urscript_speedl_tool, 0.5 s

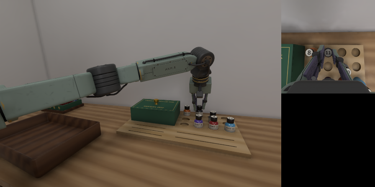R 270 221 629, 18 90 40, 92 0 -40, 22. Base. Camera 293, -1 23 97, 100 6 0

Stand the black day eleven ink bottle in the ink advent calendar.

speedl(in_tool([0.065, -0.099, -0.140, 0.00, 0.00, 0.00]), a=5)
rq_move(228)
set_base([0.000, 0.000, 0.000])
